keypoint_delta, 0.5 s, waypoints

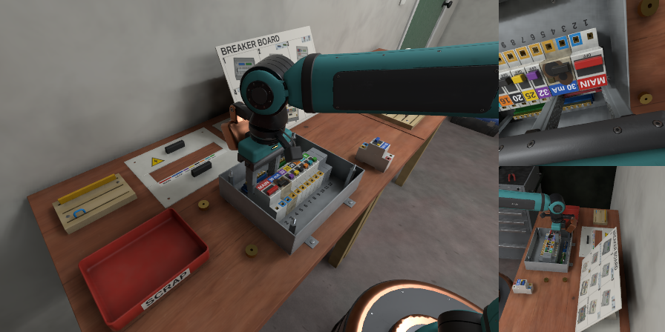R 42 397 409, 0 100 0, -72 0 -69, 57. Base. Camera 460, 2 66 75, 100 -3 0

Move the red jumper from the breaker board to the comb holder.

R496500504496500497503500503 B500500500
